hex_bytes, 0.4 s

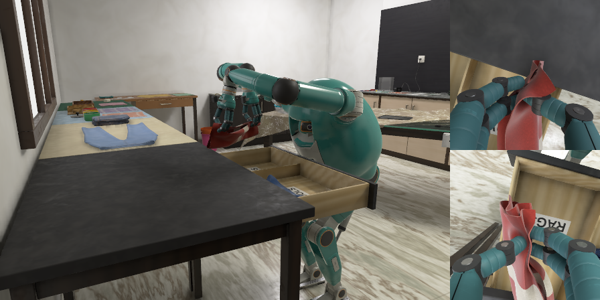R 121 246 1532, 11 99 6, 65 -3 -76, 0, tips 0 -7 141, 12 10 145, -12 10 145. L -26 247 1395, -26 96 -11, -64 -9 76, 0, tips 0 3 140, 12 -9 145, -12 -5 144. Base. Camera 1188, -1 24 97, 100 2 0

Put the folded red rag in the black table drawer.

A0E9239607E1856AE9FF18008008008008008008007F28035578FD8757FF8A6ADDFFF800800800800800800800800800800800800
